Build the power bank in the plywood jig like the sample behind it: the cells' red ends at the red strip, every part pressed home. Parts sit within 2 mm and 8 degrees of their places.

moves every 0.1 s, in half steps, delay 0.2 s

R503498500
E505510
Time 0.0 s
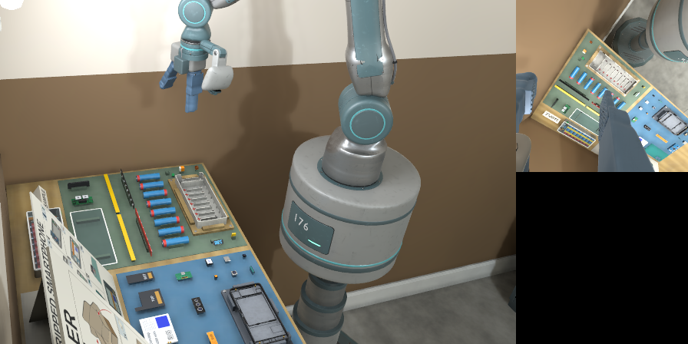C533 R478669575500600500570500428090e560556571

E518533
E531558
E537569
E530557
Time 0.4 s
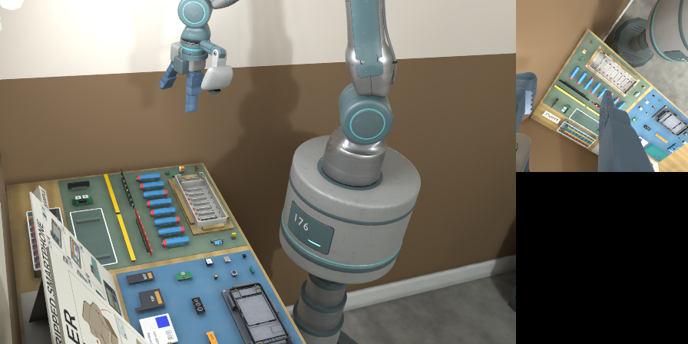C533 R478670575500600500570500428090e560556571

hold
hold
hold
hold
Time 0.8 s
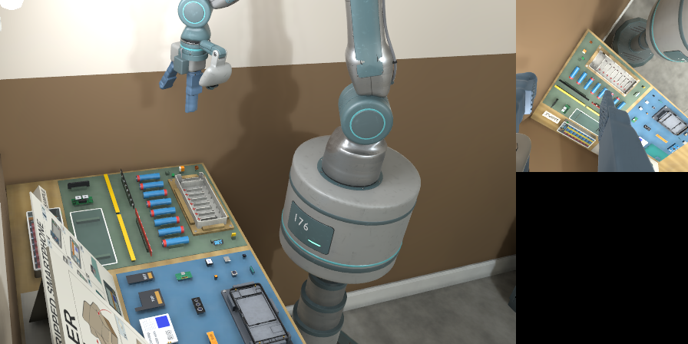C533 R478670575500600500570500428090e560556571

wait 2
R503496497500498500460
R498492479499486499460
R490486456496470496460
R482482437494456494460
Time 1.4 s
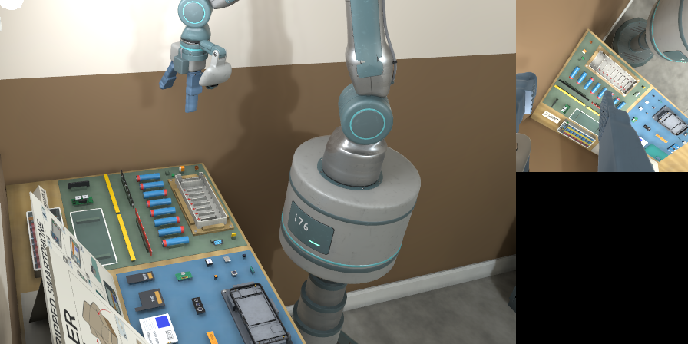C533 R478669574500600500571500430084e560556571

R476480424494448492480
R477478417495444489500
R478478417496442488500
R477478418496442491500
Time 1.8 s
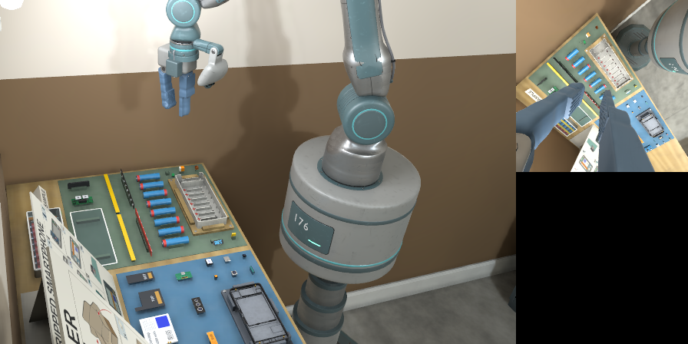C533 R474666560506600497590493457030e553558567

R477476419497444490500
R478476420498444488500
R477478423499446490500
R481482435500454492500
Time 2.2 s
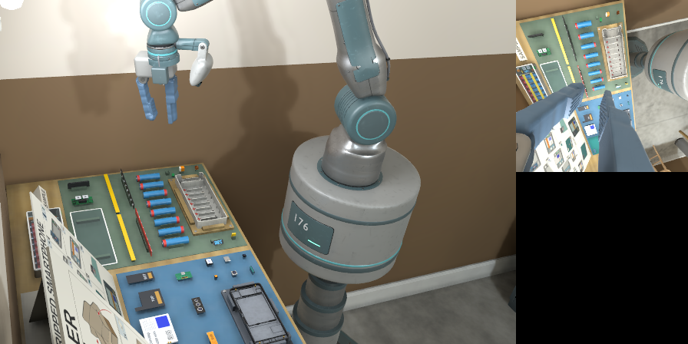C533 R469662544514599500599486494030e546561562

R487486452499464494500
R493490468499476496500
R496490480501484498500
R499494489
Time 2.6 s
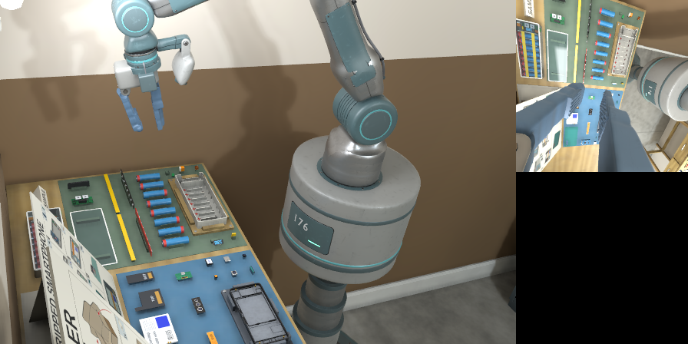C533 R464658529520598507593479530030e537567553

R501496496500498500500
R504498500
hold
hold
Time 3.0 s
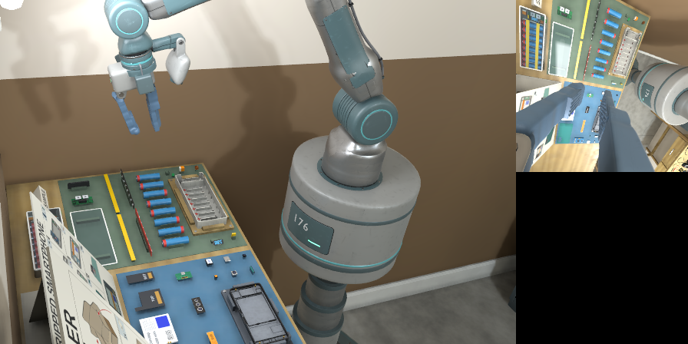C533 R463657527521597508591478535030e536567552

hold
hold
hold
R506496502
R506494502
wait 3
